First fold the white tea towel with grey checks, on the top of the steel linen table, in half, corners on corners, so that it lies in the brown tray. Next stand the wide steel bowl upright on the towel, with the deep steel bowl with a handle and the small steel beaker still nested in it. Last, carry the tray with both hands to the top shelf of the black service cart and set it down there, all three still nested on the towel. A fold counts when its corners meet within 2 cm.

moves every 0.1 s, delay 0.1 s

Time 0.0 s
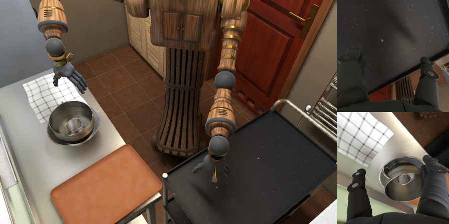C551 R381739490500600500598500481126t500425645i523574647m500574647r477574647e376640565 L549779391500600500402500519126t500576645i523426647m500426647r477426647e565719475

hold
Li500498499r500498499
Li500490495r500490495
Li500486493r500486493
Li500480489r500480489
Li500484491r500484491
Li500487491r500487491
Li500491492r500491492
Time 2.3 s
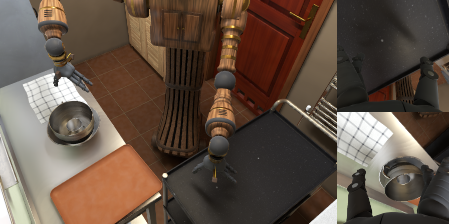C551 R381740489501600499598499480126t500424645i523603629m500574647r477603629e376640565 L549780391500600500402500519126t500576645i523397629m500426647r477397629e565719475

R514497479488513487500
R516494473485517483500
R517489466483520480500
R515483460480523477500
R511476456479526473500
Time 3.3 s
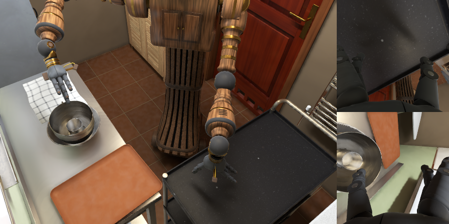C551 R390719451537553424522415451126t500424645i523603629m500574647r477603629e373667578 L549779391500600500402500519126t500576645i523397629m500426647r477397629e565719475

R458469474482533462500
R454478482484532462500
R452488489487530462500
R454497494489527463500
R459505497490524465500
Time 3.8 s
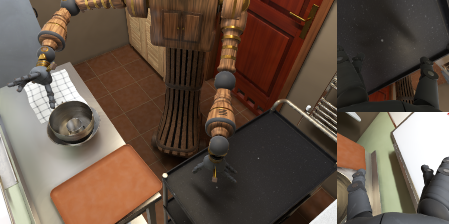C551 R366704438503510401439421490126t500424645i523603629m500574647r477603629e377688580 L549779391500600500402500519126t500576645i523397629m500426647r477397629e565719475

R465512499492521468500
R472516501495518472500
R480517502496515476500
R486515502497512481500
R490512502498508486500
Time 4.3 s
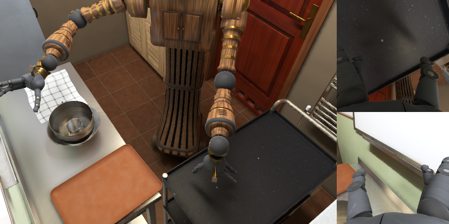C551 R348710438470506405409468527126t500424645i523603629m500574647r477603629e383704577 L549779391500600500402500519126t500576645i523397629m500426647r477397629e565719476

R494508501499505492500
R498503500500502497500
hold
hold
hold
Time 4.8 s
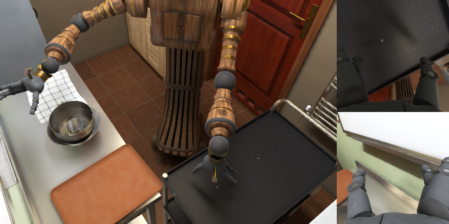C551 R345714438463509407408481535126t500424645i523603629m500574647r477603629e384708576 L549779391500600500402500519126t500576645i523397629m500426647r477397629e565719476

hold
hold
R500499501
hold
hold
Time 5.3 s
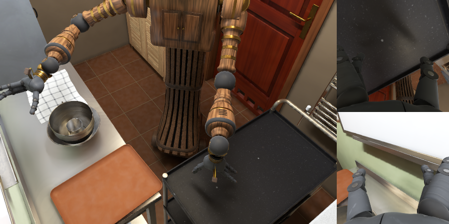C551 R345714438463509407408481535126t500424645i523603629m500574647r477603629e384707576 L549779391500600500402500519126t500576645i523397629m500426647r477397629e565719475

R500501504503502498500t500502500m500499500 L500486500497500501500t500498500m500502500
R498502508505505496500t500510500m500490500 L500472500494501502500t500490500m500510500
R498501510506505495500t500512500m500488500 L501459501492501503500t500488500m500512500
R498502510506505494500t500511500m500489500 L501451501493501503500t500489500m500511500
R496502511507506493500t500508499m500490499 L501446500493501502500t500492499m500511499
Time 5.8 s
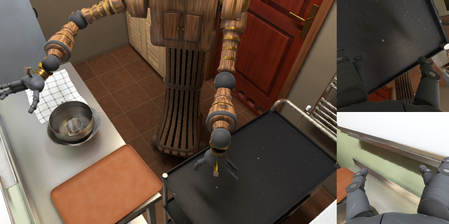C551 R344715441459516410409483538115t500432646i523603629m500565647r477603629e382703578 L549769391497600492402499520116t500568646i523397629m500435647r477397629e566723479

R495503513509507492500t500507499m500489499 L500447500494502502500t500493500m500511500
R495505514510508492500t500506500m500489500 L497447501493504501500t500494500m500511500
R496505514510508492500t500507500m500488500 L494449502492508500500t500493500m500512500
R495504515510508491500t500507500m500487500 L487458504489516498500t500493499m500512500
R495504516510508491500t500508500m500488500 L481469505485522496500t500492499m500512500
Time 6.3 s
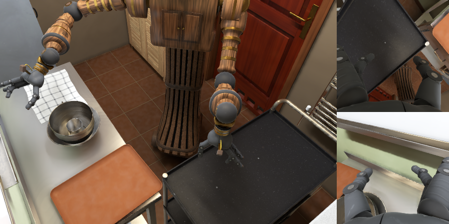C551 R342718447452536420413489548090t500442645i523603629m500550647r477603629e378692579 L548740391493597479404500527089t500558646i523397629m500451647r477397629e566723478

R495504516510508491500t500508500m500488500 L479481506484525495500t500492499m500512500
R494505515509508491500t500509500m500488500 L478489506485527494500t500492500m500512500
R494504515509508491500t500509500m500495500 L478492506486528494500t500491500m500512500
R495504515509508490500t500509500m500495500 L478492506487527494500t500490500m500512500
R495504515509507490500t500509500 L478492506487527495500t500490500m500505500
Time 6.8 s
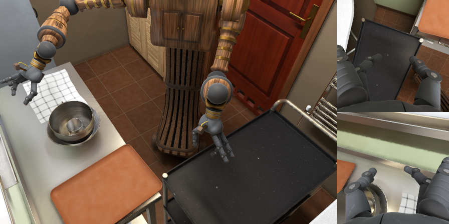C551 R338721456449557436420494559062t500453645i523603629m500533647r477603629e376683579 L536729394486589457428521566062t500547645i523397629m500468647r477397629e558729486

R494505515508507491500t500510500 L479492506487528496500t500489500m500505500
R494504516508507491500t500507500m500499500 L479492506486528496500t500488500m500503500
R495505516508507491500t500506499i500499501m500489498r500499501 L479493505485528497500t500488500
R494505515508506491500t500503500i500499500m500499500r500499500 L479492505485528497500t500495500
R494505515508506490500t500505499m500495499 L479492505485528497500t500494499i500501501m500511497r500501501
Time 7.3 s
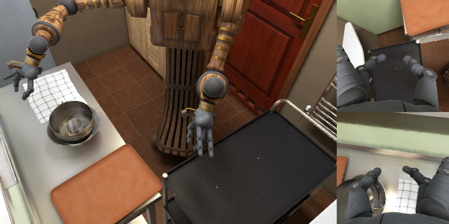C551 R335724466454576455429498570045t500464645i523602629m500527646r477602629e376684576 L523724397465577446476548584037t500531645i523397629m500476647r477397629e554734494

R494505515508506490500t500504500i500501499m500505501r500501499 L478492505485527497500t500497500i500500499m500501500r500500499
R494505515507506491500t500503500i500504496r500504496 L479493505485526497500t500495499i500501500m500506498r500501500
R494505515507506492500i500504496r500504496 L479492505485526497500t500489497i500503502m500512496r500503502
R495504515507506492500i500504497r500504497 L479492505485526497500t500499500i500498498m500499500r500498498
R495504513507505491500i500502498r500502498 L478492505485526496500t500499501m500493502
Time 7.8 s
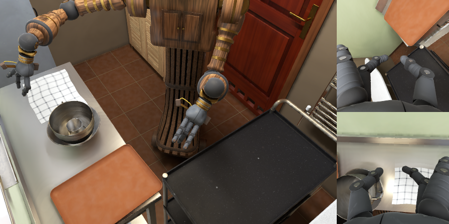C551 R332727473463588469436500577044t500468645i523600631m500530647r477600631e376688573 L512720399445566448515569571024t500525644i523402633m500484645r477402633e555735496

R495504512507505492500i500503497r500503497 L478492504485526496500i500492493r500492493
R496504510506504494500i500501499r500501499 L479492504486525496500t500501501
R497503509504503495500 L481492504487523496500i500496496r500496496
R497502508503502496500 L484493504490519497500i500499499r500499499
R498501507503502496500 L489495503493513498500
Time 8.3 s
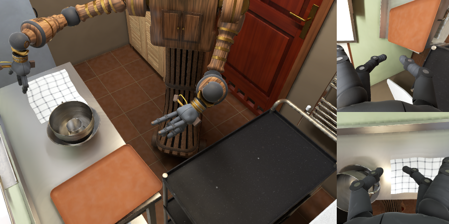C551 R330730479474595481442500582044t500468645i523603629m500530647r477603629e378693568 L499716402428558462547581535029t500525645i523397629m500478646r477397629e554733492

R499501504 L494497502496507499500
hold
hold
hold
hold
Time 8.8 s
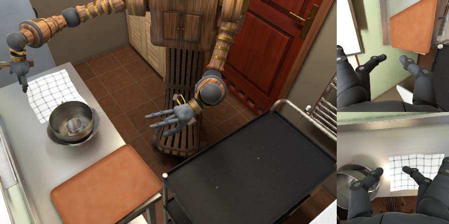C551 R330730481477596485444500583044t500468645i523603629m500530647r477603629e378694566 L496715403425557467552582523030t500525645i523397629m500477646r477397629e554731491

L501500500
R500503500e500503500 L501503500e500503500
R500508500e500509500 L500508500e499509500
R500514501e500515500 L500514500e499515500
R500519500e500519500 L500519500e499519500
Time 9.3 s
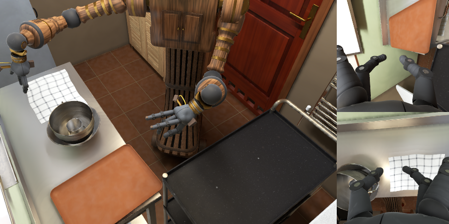C551 R330732481477596484444500583044t500468645i523603629m500530647r477603629e378696566 L496717403425557467552582523030t500525645i523397629m500477646r477397629e554733491

R500524500e501522500 L500524500e500522502
R500526500e501523500 L500526500e500523503
R500523501e500522500 L500523501e500522502
R500520501e500521500 L501520501e499521500
R500519501e500521500 L500519500e499521500
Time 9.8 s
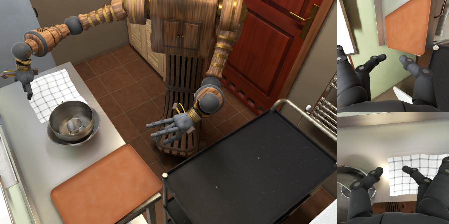C551 R329745481477596485444500583044t500468645i523603629m500530647r477603629e378707566 L496729403425557467552582523030t500525645i523397629m500477646r477397629e554744491

R500520500e500521500 L500520500e499521500
R501521500e500521500 L500521500e500521500
R501521500e500521500 L501521500e500521500
R500520501e500521500 L501520500e500521500
R500521501e500522499 L500521501e499521500
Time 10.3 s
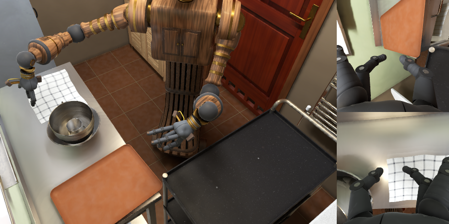C551 R330756481477596484444500583044t500468645i523603629m500530647r477603629e378719566 L496741403425557467552582523030t500525645i523397629m500477646r477397629e554756491

R500520500e500522499 L500520501e499521500
R500520500e500521499 L500520500e499520500
R500520500e500520500 L500520500e500520500
R500519501e500520500 L500519500e499520500
R501518501e500520500 L500518500e499520499
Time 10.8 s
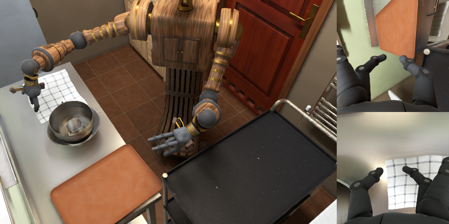C551 R329768481477596484444500583044t500468645i523603629m500530647r477603629e378730566 L496752403425557467552582523030t500525645i523397629m500477646r477397629e554767491

R501515500e500520499 L500515500e499519498
R500510500e500515499 L501510501e499514498
R500504500 L501504501
hold
hold
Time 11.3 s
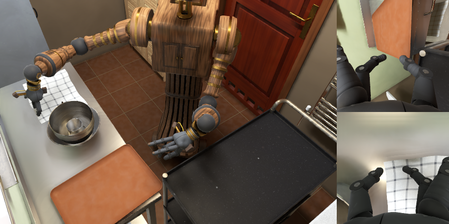C551 R329775481477596485444500583044t500468645i523603629m500530647r477603629e378738566 L496759403425557467552582523030t500525645i523397629m500477646r477397629e554776490

L500501500
R500501500
R500502500
R501509500
R501516501
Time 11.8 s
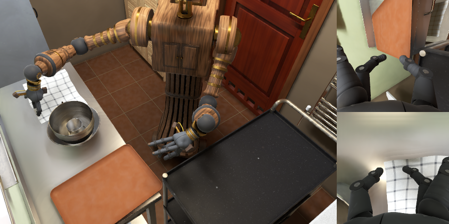C551 R330775481477596484444500583044t500468645i523603629m500530647r477603629e378738566 L496759402425557467552582523030t500525645i523397629m500477646r477397629e554775490

R501520501
R501518501
R501511500
R501504500
hold
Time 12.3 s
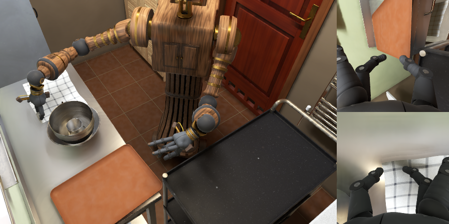C551 R330784481477596485444500583044t500468645i523603629m500530647r477603629e379741567 L496759403425557467552582523030t500525645i523397629m500477646r477397629e554775490

hold
hold
R500502500
R500504500
R500505501
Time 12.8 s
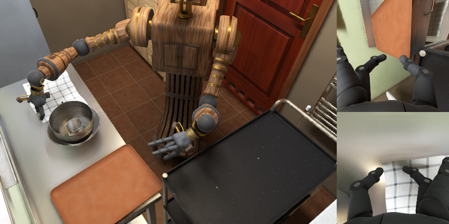C551 R330784481477596484444500583044t500468645i523603629m500530647r477603629e379742567 L496759403425557467552582523030t500525645i523397629m500477646r477397629e554775491

R500505501
R500505500
R500506500
R500506500
R501505501
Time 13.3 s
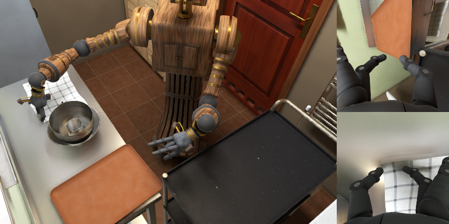C551 R330787481477596484444500583044t500468645i523603629m500530647r477603629e380743567 L496759403425557467552582523030t500525645i523397629m500477646r477397629e554775491

R501505501
R500505500
R500505500
R500505500
R500505500
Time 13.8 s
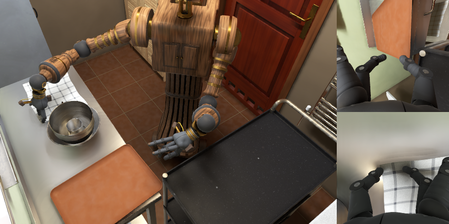C551 R330790481477596484444500583044t500468645i523603629m500530647r477603629e380744567 L496759403425557467552582523030t500525645i523397629m500477646r477397629e554775491

R500499500
hold
hold
hold
hold
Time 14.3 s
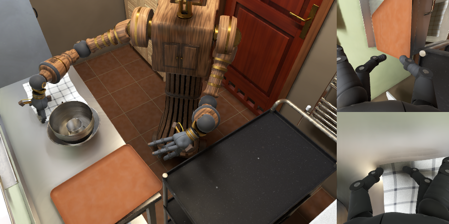C551 R330790481477596484444500583044t500468645i523603629m500530647r477603629e380744567 L496759403425557467552582523030t500525645i523397629m500477646r477397629e554775491

hold
R500500500t500505500m500495500
hold
Rt500505500m500495500
Rt500505500m500495500
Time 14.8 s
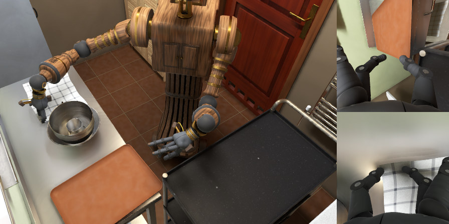C551 R330790481477596484444500583039t500471645i523603629m500528647r477603629e380744567 L496759403425557467552582523030t500525645i523397629m500477646r477397629e554775491

R500502500t500505500m500495500
R499503500t500505500m500495500
R499504500t500505500m500495500
R499505500501500500500t500505500m500495500
Rt500505500m500495500
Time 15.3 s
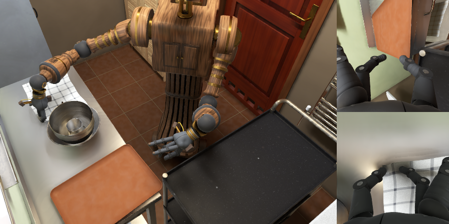C551 R330790481477596484443500582027t500476645i523603629m500521647r477603629e380744567 L497759403425557467552582523030t500525645i523397629m500477646r477397629e554775491

Rt500505500m500495500
Rt500505500m500495500
Rt500505500m500495500
Rt500505500m500495500
R498506502t500505500m500495500 L499500500
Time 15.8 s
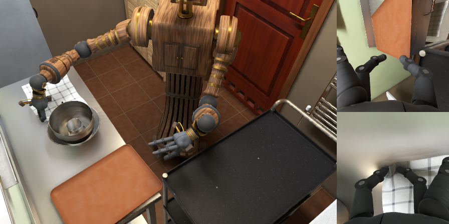C551 R330790481477596484443500582017t500480645i523603629m500515647r477603629e380745567 L496759403425557467552582523030t500525645i523397629m500477646r477397629e554775491

R498506501t500505500m500494500 L500500499
Rt500505500m500494500
R498506502t500505500m500494500
R498506503t500506500m500494500 L497500500
Rm500494500
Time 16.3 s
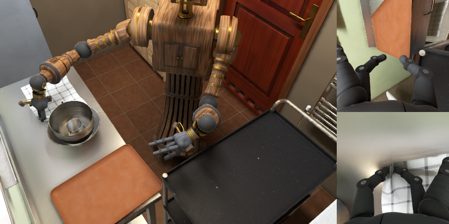C551 R330790481477596484443500582006t500484645i523603629m500507647r477603629e381745566 L497759403425557467552582523030t500525645i523397629m500477646r477397629e554775490

Rt500506500m500494500
Rt500506499m500495499
R498506502t500507499 L499500500
Rt500505498m500493497
Rt500508497i500497503m500488495r500497503
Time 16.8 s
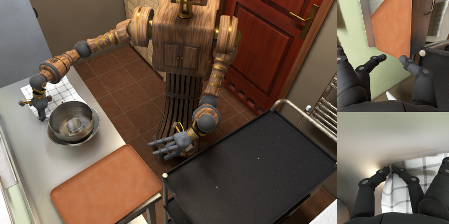C551 R330790481477596484443500582001t500486646i523603629m500504648r477603629e380745567 L497759403425557467552582523030t500525645i523397629m500477646r477397629e554775490

Rt500511495i500494505m500484492r500494505
Rt500512495i500494505m500483491r500494505
Ri500494505r500494505
Ri500494505r500494505
Ri500494505r500494505
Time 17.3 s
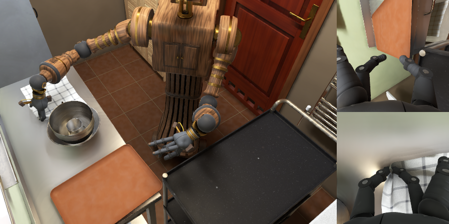C551 R330790481477596484443500582000t500486646i523597634m500503648r477597634e380745567 L497759403425557467552582523030t500525645i523397629m500477646r477397629e554775490

Ri500494505r500493505
hold
R499502502
R500490503r500498501
R502474503r500498501
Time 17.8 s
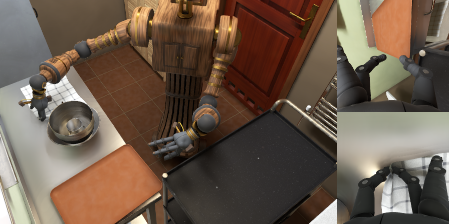C551 R330790481477596484443500582000t500486646i523588640m500503648r477589640e380745567 L496759403425557467552582523030t500525645i523397629m500477646r477397629e554775490

R505458504501500500500t500510497i500501499m500486494r500498501
R507449505t500507498i500502498m500490496r500498501 L501498501499501500500
R507446504i500504497m500491496r500499500 L501497501495502501500
R506446502499499501500i500507495m500490495r500501499 L499496500491503501500
R506447500498499503500r500500499 L499495500488505501500
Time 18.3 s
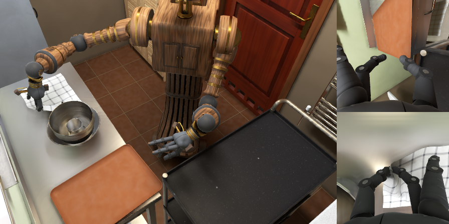C551 R333768483477596486443499582000t500486646i523586642m500504648r477586642e376734569 L496759403424556466552583520030t500525645i523397629m500477646r477397629e554776491

R507447498496498505500i500507495r500501499 L499492501486506502500
R508447495494497507500m500490496 L499492501485507502500
R508447493493496509500r500502499 L499493501485507502500
R507448492492496510500i500505496 L499493500484507502500
R507449491492496510500 L499493500484507502500
